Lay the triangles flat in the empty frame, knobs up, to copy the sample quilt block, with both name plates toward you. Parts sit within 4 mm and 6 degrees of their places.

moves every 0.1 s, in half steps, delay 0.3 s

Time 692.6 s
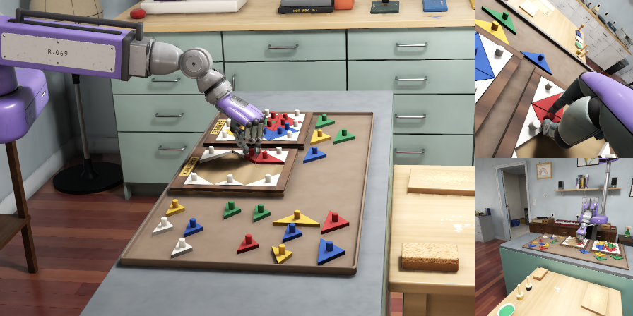C522 R499658669500600500593500463000t516536621i516565623m507533575r492529566l482531558e447604679

R515466510500502498500i500499500m500501506l500501505
R532476519500506500500r499502505l500501504
R559486532500510500500m500501503r500501503l500501502
R578494544500514500500m500501502l500501502
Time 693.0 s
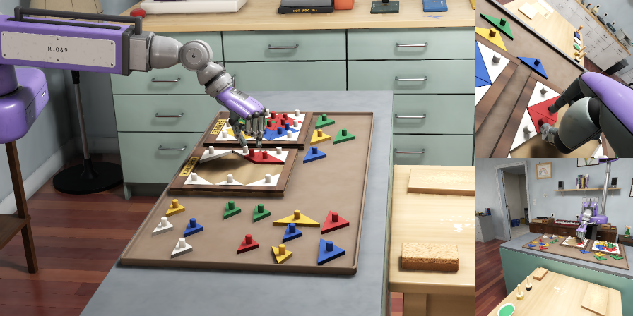C522 R500652670500600500593500462005t515530621i515567623m507533582r491530574l482532566e448600679

R591498551500516500500m500502503l500501502
R599498554500516500500l500500503
R601498556500516498500
R603498556500518498500l500500501
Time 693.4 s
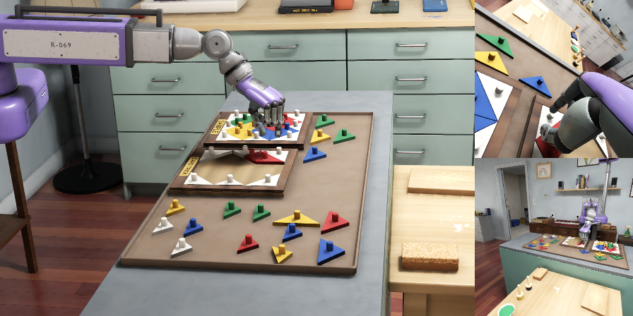C522 R515651679500600500589500454006t515530621i515567623m507535585r491531577l482533568e464598689

R601498556500518498500l500500501
R599498554500516500500
R588506549500514500500
R573516539500512498500
